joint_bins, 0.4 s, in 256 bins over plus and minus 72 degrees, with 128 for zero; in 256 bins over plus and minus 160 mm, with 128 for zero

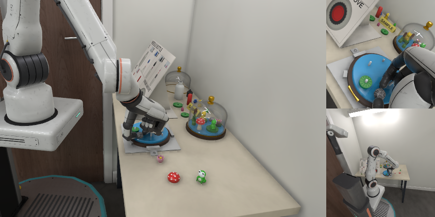R joints 30 9 129 36 59 -123, 463 -64 804, -10 10 -99, 73 68 -1, 14, tips 24 40 154, 25 87 156, 9 64 89, -14 61 79, -31 60 72. Torso joints 407. Base. Camera 520 -749 1233, 2 91 -42, 100 3 9

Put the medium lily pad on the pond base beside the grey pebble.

128 128 128 128 128 128 34 128 129 129 128 131 128 128 127 138 128 126 134 128 126 133 128 128 128 128
